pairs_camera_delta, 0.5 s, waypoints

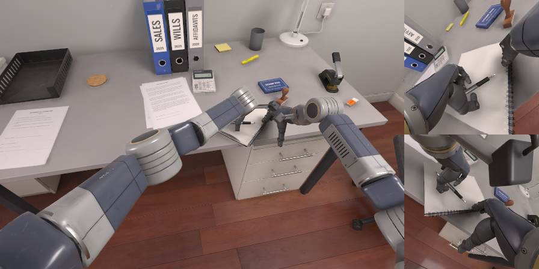R 256 -12 777, -7 65 76, -26 -74 61, 96, tips 15 -12 123, 21 106 124, 4 106 125, -13 107 122, -28 104 102. L 131 -41 826, 0 65 76, -2 76 -65, 15, tips 17 -26 107, 17 -67 108, 6 -44 69, -10 -42 60, -21 -40 55. Camera 607, 0 -65 -76

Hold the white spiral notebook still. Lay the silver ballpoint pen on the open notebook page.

R: position x=+0 y=+4 z=+3 rotation rx=-1.3 ry=+0.1 rz=-0.2 thumb thumb_x=+0 thumb_y=+0 thumb_z=+0 middle middle_x=+1 middle_y=+3 middle_z=+1 | L: position x=+0 y=-10 z=-10 grip=-1 thumb thumb_x=+0 thumb_y=+0 thumb_z=+0 index index_x=+0 index_y=+0 index_z=+0 middle middle_x=+0 middle_y=+0 middle_z=+5 ring ring_x=+0 ring_y=+2 ring_z=+5 little little_x=+1 little_y=+0 little_z=+5
